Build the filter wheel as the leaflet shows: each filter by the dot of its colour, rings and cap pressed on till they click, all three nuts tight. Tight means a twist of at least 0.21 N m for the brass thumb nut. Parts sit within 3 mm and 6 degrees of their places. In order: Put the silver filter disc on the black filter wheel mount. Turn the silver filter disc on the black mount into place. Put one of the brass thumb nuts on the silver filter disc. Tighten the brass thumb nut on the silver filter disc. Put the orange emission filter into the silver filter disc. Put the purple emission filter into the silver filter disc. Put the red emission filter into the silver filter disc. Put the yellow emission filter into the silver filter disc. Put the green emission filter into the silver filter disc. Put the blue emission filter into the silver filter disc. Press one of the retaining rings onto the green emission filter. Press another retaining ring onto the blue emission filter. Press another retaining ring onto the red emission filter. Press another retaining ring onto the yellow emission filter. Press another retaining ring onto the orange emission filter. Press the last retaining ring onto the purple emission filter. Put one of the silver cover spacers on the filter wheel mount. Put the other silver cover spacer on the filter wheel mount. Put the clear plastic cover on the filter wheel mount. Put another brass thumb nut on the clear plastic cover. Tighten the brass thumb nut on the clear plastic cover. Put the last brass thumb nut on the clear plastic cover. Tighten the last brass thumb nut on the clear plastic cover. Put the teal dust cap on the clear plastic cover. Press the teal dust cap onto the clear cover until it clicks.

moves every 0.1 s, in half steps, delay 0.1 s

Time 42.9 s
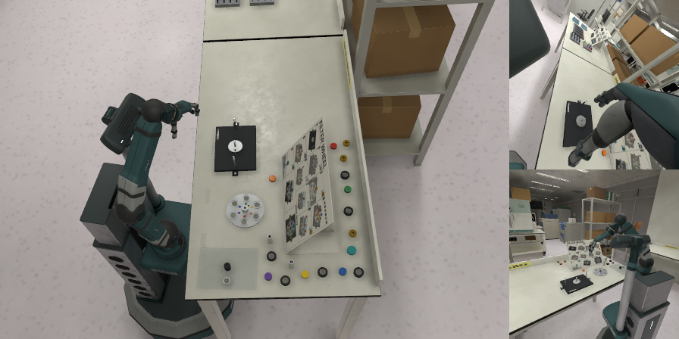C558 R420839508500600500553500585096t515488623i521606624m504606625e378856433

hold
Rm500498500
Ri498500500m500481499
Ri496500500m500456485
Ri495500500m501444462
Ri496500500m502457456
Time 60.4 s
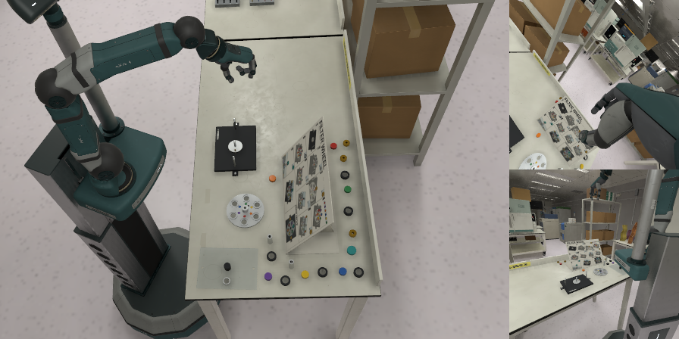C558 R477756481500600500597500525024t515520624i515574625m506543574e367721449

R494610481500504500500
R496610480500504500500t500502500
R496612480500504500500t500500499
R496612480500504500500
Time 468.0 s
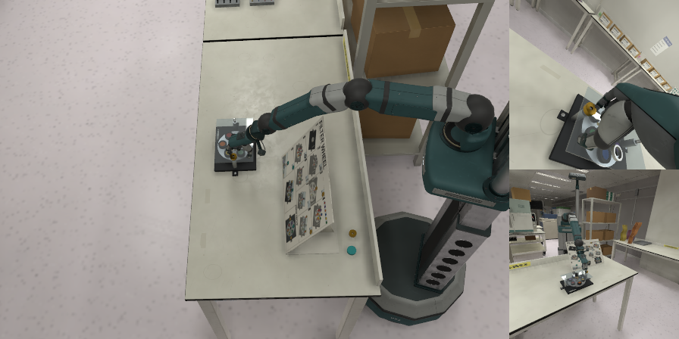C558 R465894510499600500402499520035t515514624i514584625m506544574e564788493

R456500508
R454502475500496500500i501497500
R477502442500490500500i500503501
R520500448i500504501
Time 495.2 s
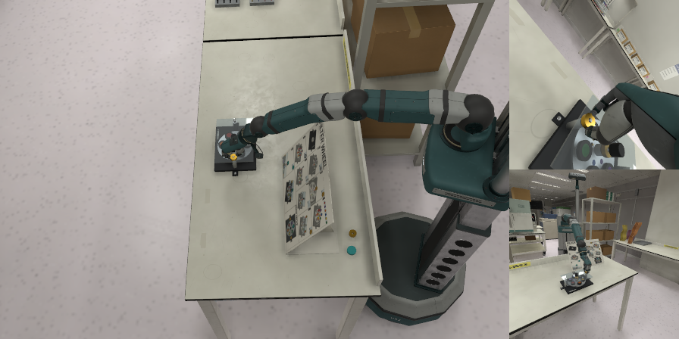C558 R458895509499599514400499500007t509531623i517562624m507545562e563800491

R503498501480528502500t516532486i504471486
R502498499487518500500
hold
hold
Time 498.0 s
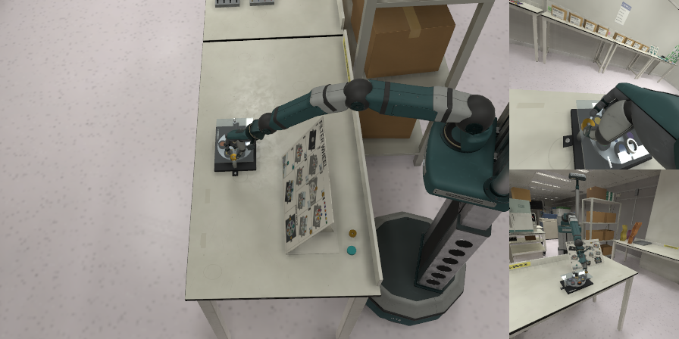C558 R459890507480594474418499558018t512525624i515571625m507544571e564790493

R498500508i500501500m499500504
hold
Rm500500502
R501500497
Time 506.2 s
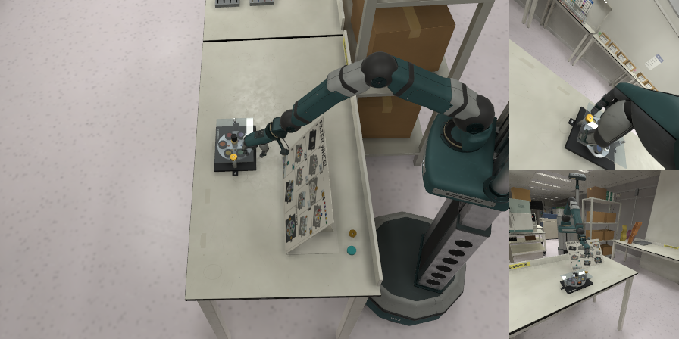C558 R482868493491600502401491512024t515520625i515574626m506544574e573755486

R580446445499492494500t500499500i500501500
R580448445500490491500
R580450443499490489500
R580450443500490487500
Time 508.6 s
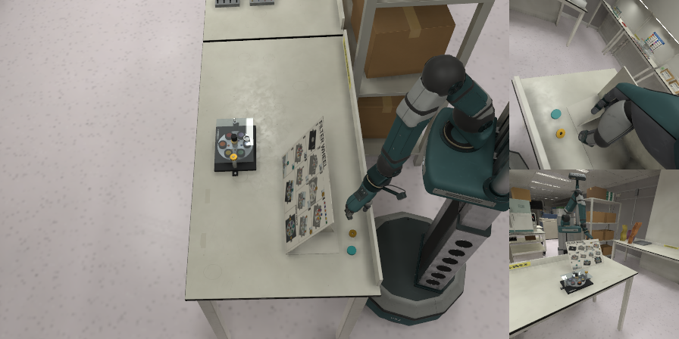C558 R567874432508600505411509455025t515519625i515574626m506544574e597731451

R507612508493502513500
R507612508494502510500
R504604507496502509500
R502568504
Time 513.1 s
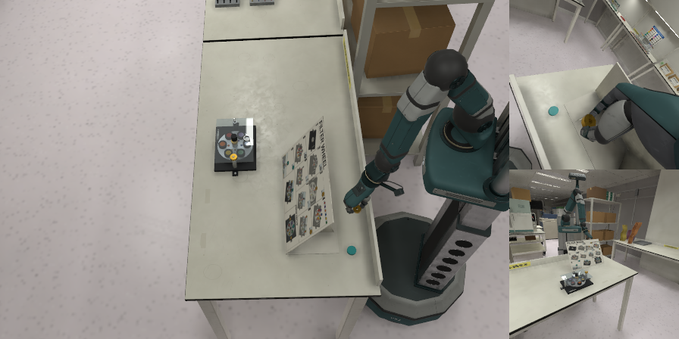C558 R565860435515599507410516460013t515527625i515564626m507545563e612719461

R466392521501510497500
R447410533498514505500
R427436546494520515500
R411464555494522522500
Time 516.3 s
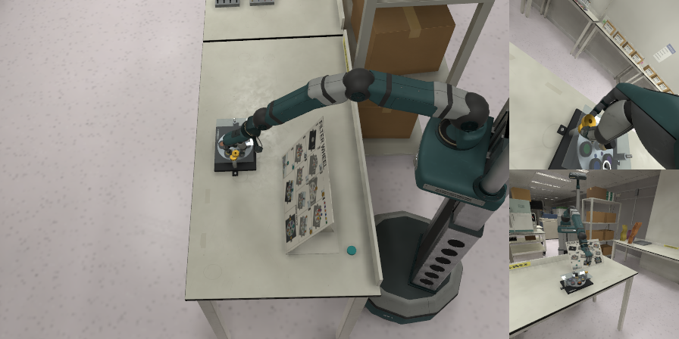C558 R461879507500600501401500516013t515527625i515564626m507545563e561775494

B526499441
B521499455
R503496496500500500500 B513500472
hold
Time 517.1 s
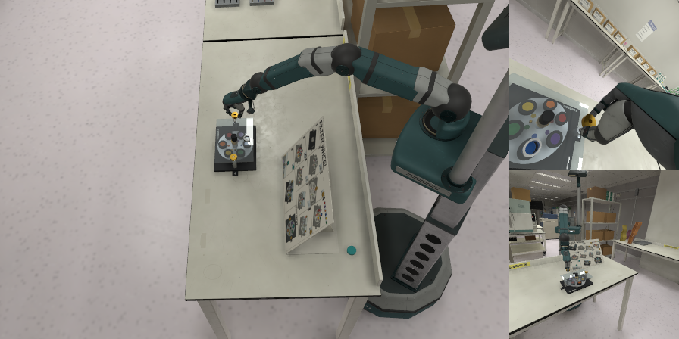C558 R459879547500600500406500534013t515527625i515564626m507545563e555776516

R494532522500502500500
R489556538500504500500
R489548531500504500500
R493518513
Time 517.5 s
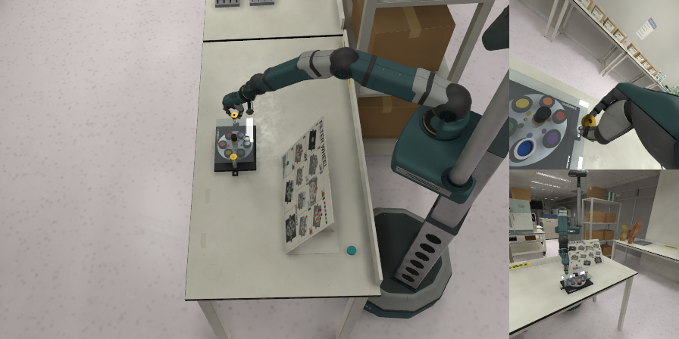C558 R458885551501600500407500536013t515527625i515564626m507545563e554783518

R501500502
hold
hold
hold
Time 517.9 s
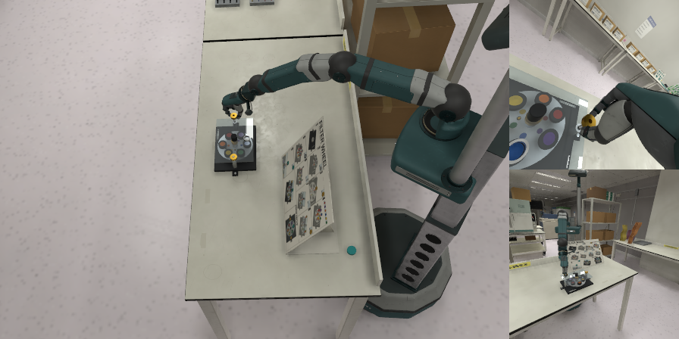C558 R458887553500600500407500536013t515527625i515564626m507545563e554786519

hold
hold
hold
hold
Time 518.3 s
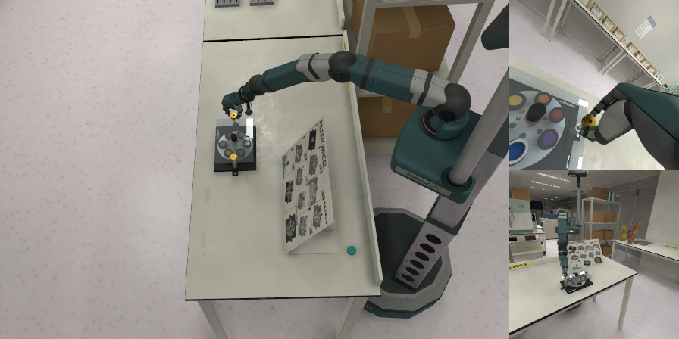C558 R457887553500600500407500536013t515527625i515564626m507545563e554786519

R499506503t499509497
R500512504500502500500
R502512504
R501510502
R500508500
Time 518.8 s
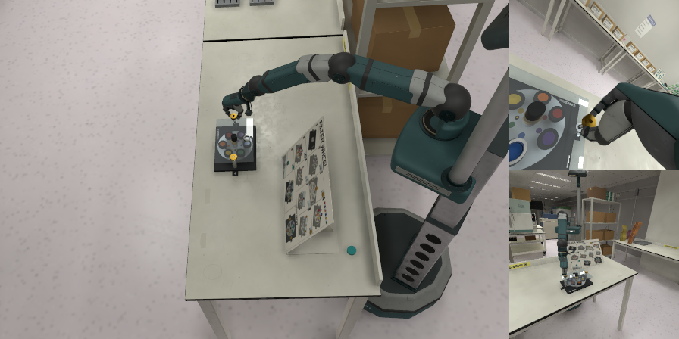C558 R457889554500600500407500537013t514527624i515564626m507545563e554788519

hold
R502502499
R504502500
R502502504
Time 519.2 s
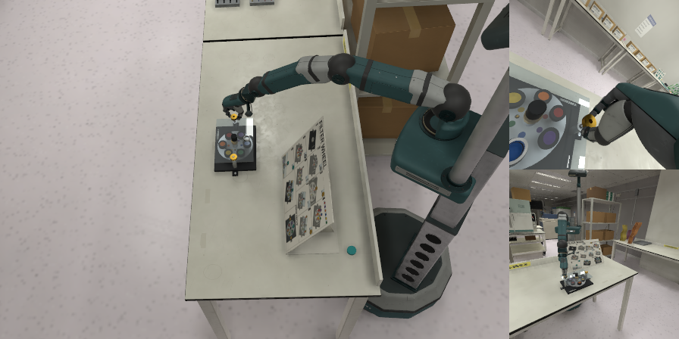C558 R458891554500600500407500537013t514527624i515564626m507545563e554789519

hold
R496500502
R496502500
R499506498
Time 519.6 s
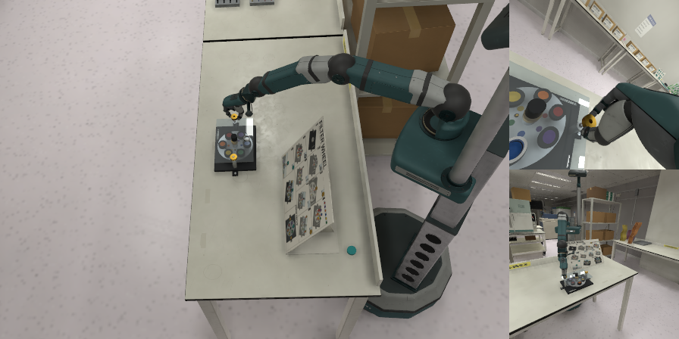C558 R458891554500600500407500537013t514527624i515564626m507545563e554789519

R504508498
R502510499
R500512500
hold
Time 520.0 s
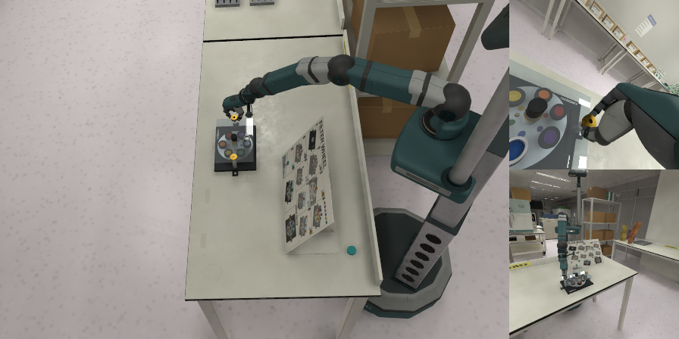C558 R457892554500600500407500537013t514527624i515564626m507545563e554791519

hold
Rt501508499
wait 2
Rt501505499i501495499
Rt500500499i500501500
Rt500498500i500502500
Rt500496500i500504500
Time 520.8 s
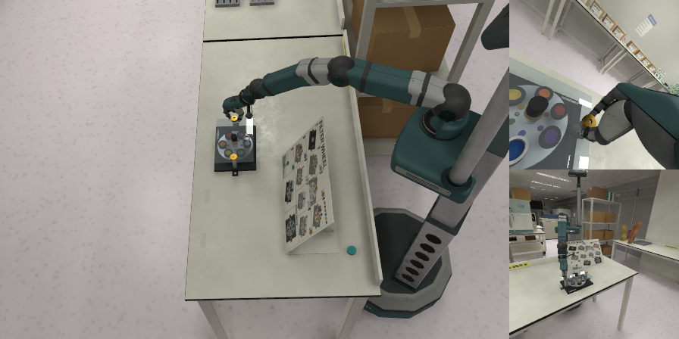C558 R457893554500600500407500537014t514526624i515566626m507545563e554792519

Rt500489500i500512499m500500502
Rt500486500i500515499m500498506
Rt501491500i500511499m500498507
Rt501497500i500504500m500499508
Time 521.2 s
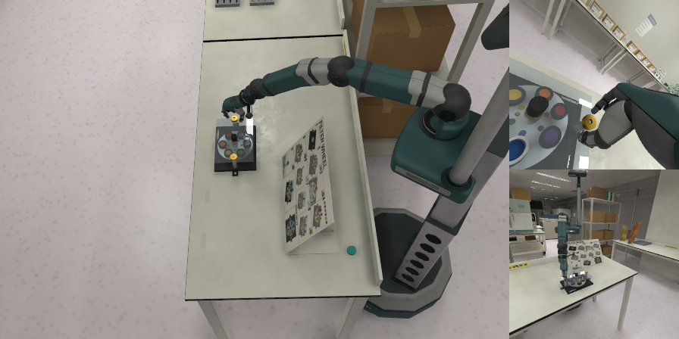C558 R457893554500600500407500537033t514514624i515580625m507544568e554792519

hold
Rm500500504
hold
hold
R499502482500496500500
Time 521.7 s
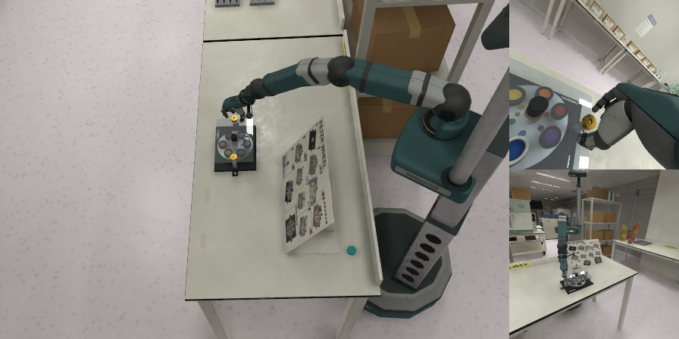C558 R457893554500600500407500537032t515515624i515580626m507543574e554792519

R502504465500494500500
R526502463
R548500476
R535498497
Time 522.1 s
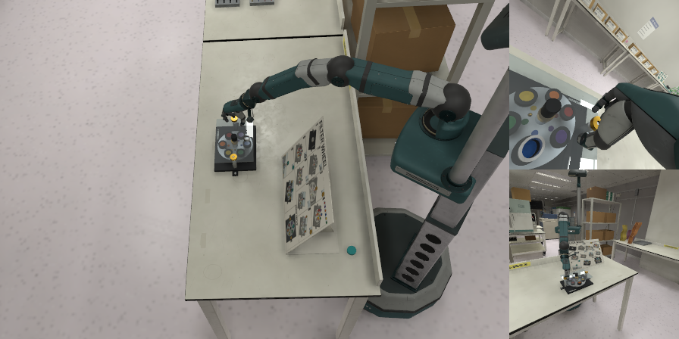C558 R459894549500600501406500535032t515515624i515580626m507543574e553788517

R504498512499502498500
R491500521i499496499
R494500526500504500500i499496499
R503500530
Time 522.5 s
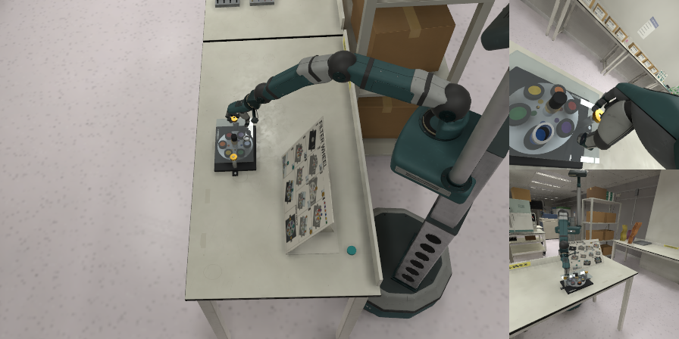C558 R462894549501600500406500535032t515515624i516580626m507543574e554785518

R509500529500504500500i498496500
R515500524500504500500
R521500518500504500500i499493500
R525500509500504500500i500492500
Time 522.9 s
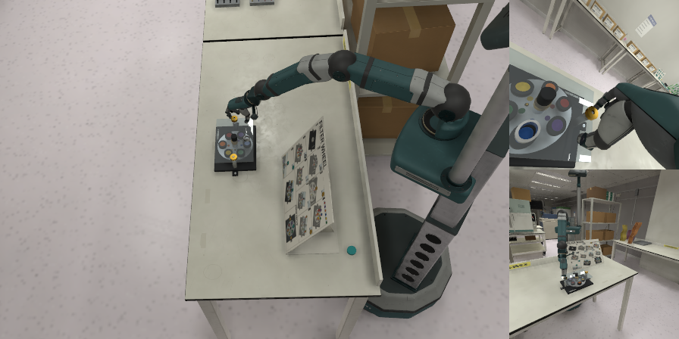C558 R463894554500600501407500537034t515515624i514584625m507543574e555785520

R522502506i500491500
R492502514i501491500
R457500517
R448500485500496500500i501499500
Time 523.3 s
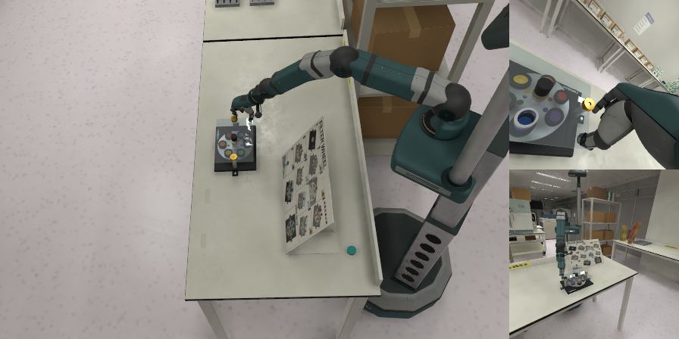C558 R465894556500600501408500539030t515515624i514576625m507543574e555784521

R466502446500490500500i501504500
R511500444
R545498466i500504500
R534498495
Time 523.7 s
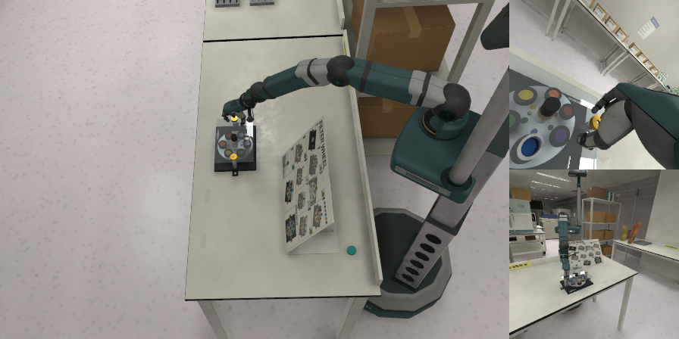C558 R461894548500600501406500534031t515515624i515578625m507543574e554784517

R502500512500502500500
R489502522499504498500
R493500529i498499500
R503500530500504500500
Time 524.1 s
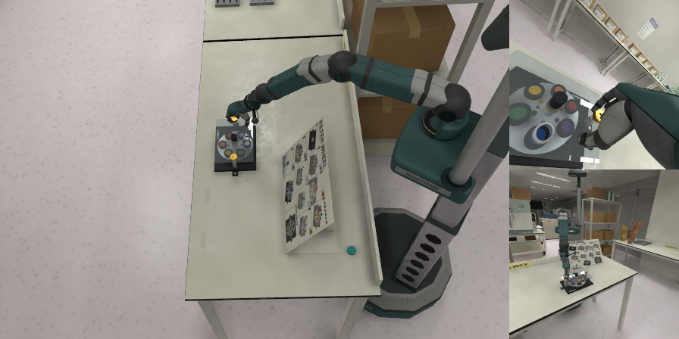C558 R462894549500600501406500535032t515515624i517579625m507543574e554786518

R509500529500504500500
R515500524500506500500
R521500518i499494499
R525500509i500493499
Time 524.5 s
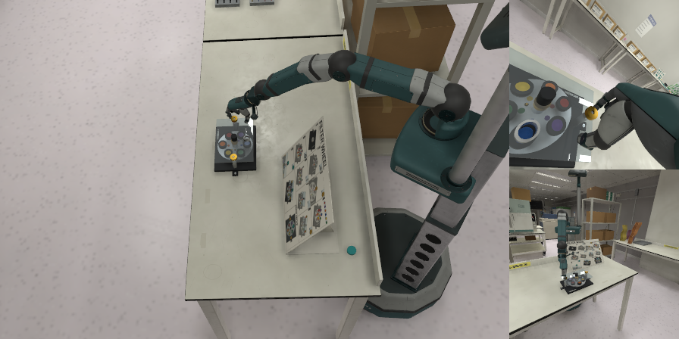C558 R463894553500600501407500537034t515515624i515584626m507543574e555786520

R522502506500502500500i500492499
R492500514
R457500517i501494500
R448502485499496498500i501499501
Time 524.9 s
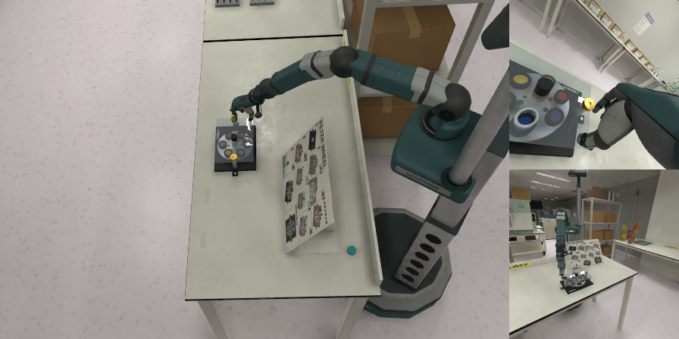C558 R464894556500600501408500539030t515515624i514576624m507543574e555788521

R466502446500490500500i501503501
R511498444
R545498466
R534498495
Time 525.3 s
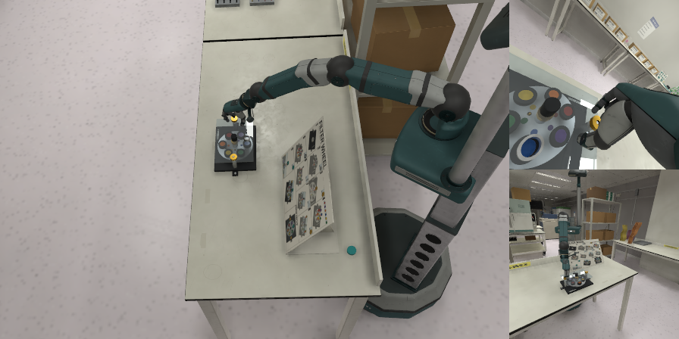C558 R459894549500600501406500534031t515515624i515578625m507543574e553788517

R502500512499502498500
R489502522499504498500
R493500529
R503500530500504500500i498501500
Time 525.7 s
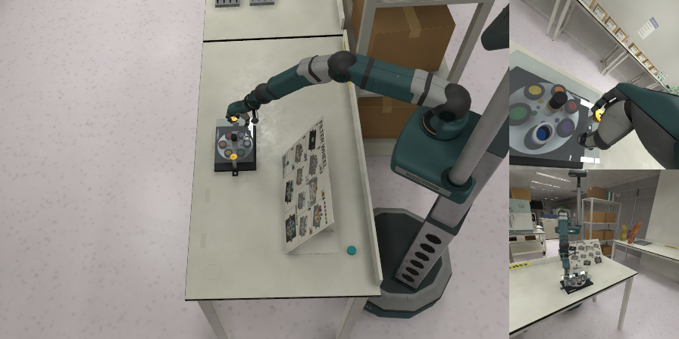C558 R462894548500600501406500535031t515515624i517578626m507543574e554785518

R509502529500504500500
R515502524500504500500i497496499
R519500519500504500500i498494499
R525500512i499493499
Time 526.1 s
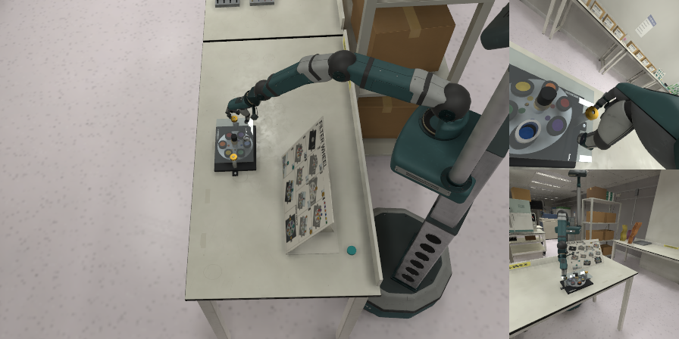C558 R463894553500600501407500537034t515515624i515584626m507543574e554786520

R523500508499504498500i501493500
R492500514i501494500
R457500517500500500500i501496500
R450502484500494500500i501501500
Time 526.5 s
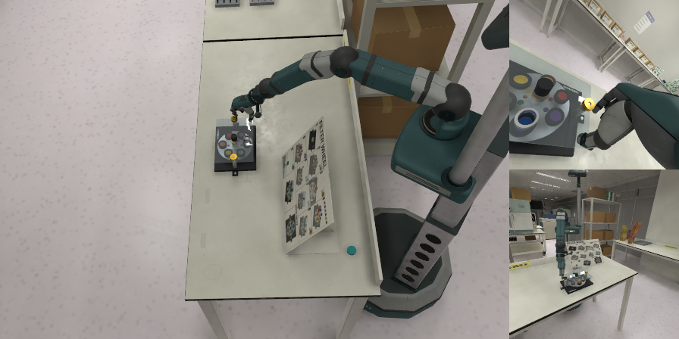C558 R465894556500600500408500539031t515515624i514577625m507543574e555785521

R466502446500490500500i501503500
R509498445
R544498467
R534498495
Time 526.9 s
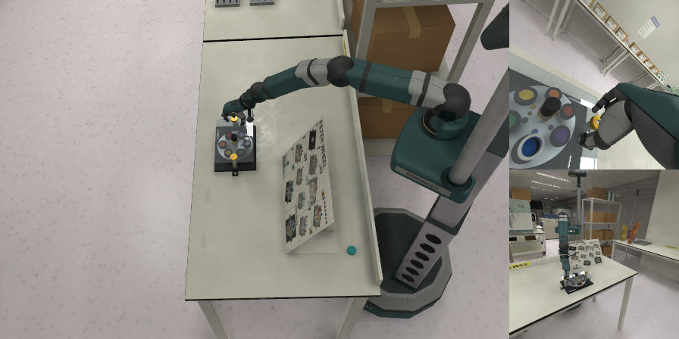C558 R459894549501600500406501535031t515515624i515579625m507543574e553788518

R502500512500502500500
R489502522i499497500
R495500528500504500500
R503500530
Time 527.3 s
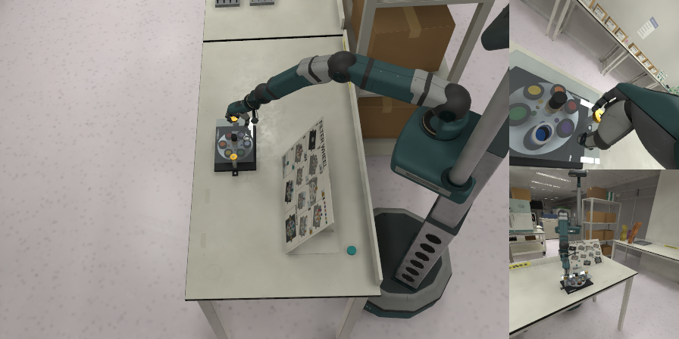C558 R462894549500600501406500535032t515515624i516579625m507543574e554785518

R508500527500504500500i498497500
R515500524500504500500
R521500518500504500500i498493500
R525500509500504500500i499492500
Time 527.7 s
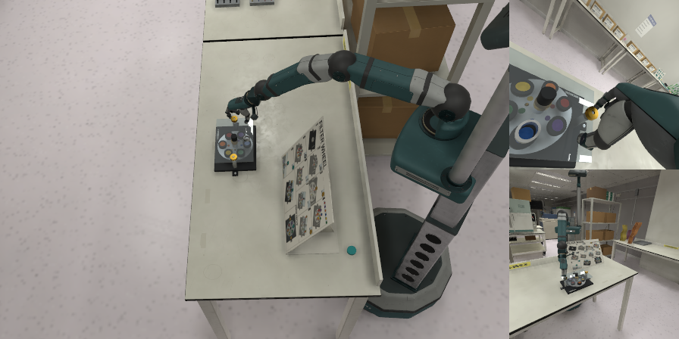C558 R463894554500600501407500537034t515515624i514584625m507543574e555785520

R522500506i500492500
R492502514i501492500
R458500518i502494500
R450502484500496500500i501499500
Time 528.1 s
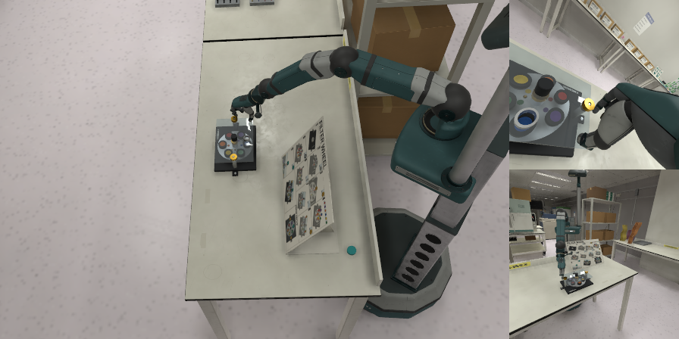C558 R465894556500600501408500539031t515515624i514577625m507543574e555785521

R466502446500490500500i501503500
R508500443i500504500
R544498467
R534498495i500502500
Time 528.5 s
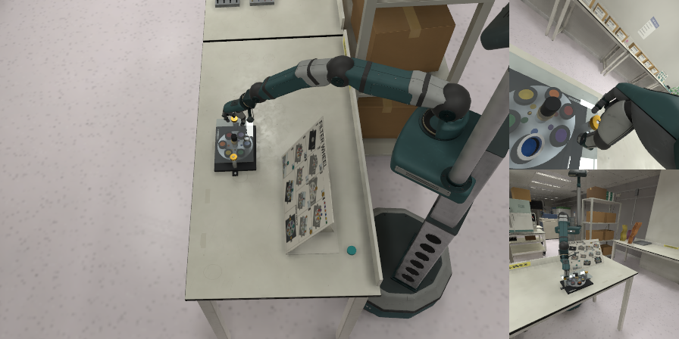C558 R461894548500600501406500534031t515515624i515578625m507543574e554785517

R502500512500502500500
R489500522499504498500
R495500528
R503500530500504500500i498500500
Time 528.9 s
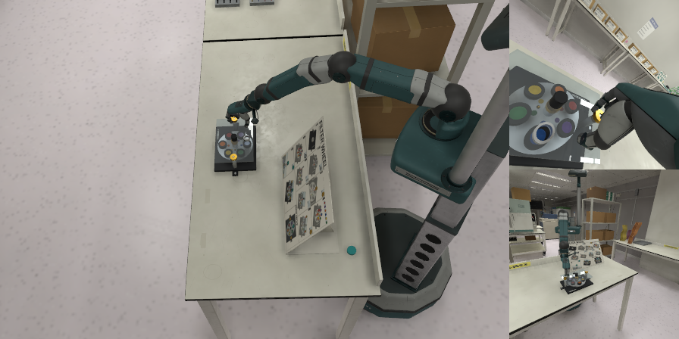C558 R462894548500600501406500535031t515515624i516579625m507543574e554785518

R509500529500504500500
R515500524500504500500
R521500518500504500500i499494499
R524500510500504500500i500493499
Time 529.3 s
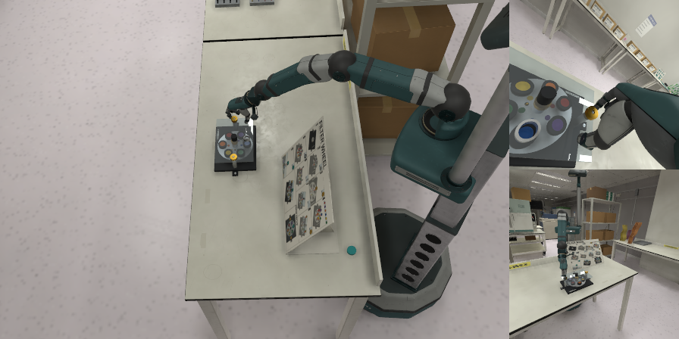C558 R463894553500600501407500537034t515515624i515584626m507543574e555786520

R522500506i500492499
R492500514i501492500
R461500524500502500500
R462502518i501499500
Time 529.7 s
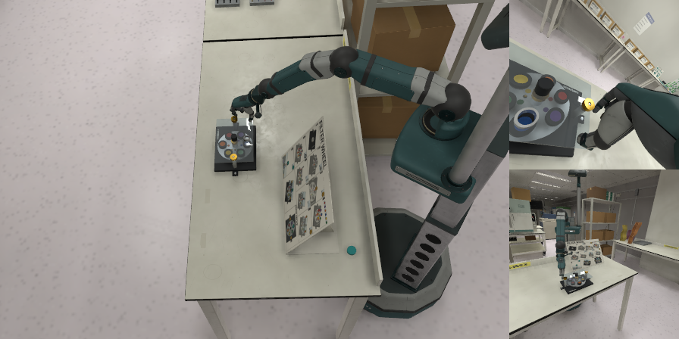C558 R464894556500600501408500539030t515515624i514576625m507543574e555788521

Ri501503500
R498498501500500500500
Ri500503501
hold
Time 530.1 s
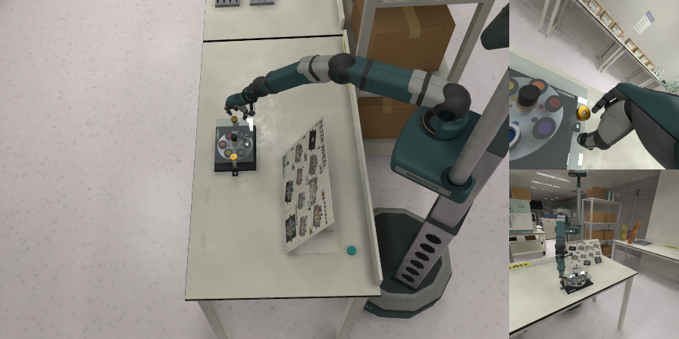C558 R460894558500600500408500539031t515515624i515578625m507543574e555791521

hold
hold
R503498501
hold
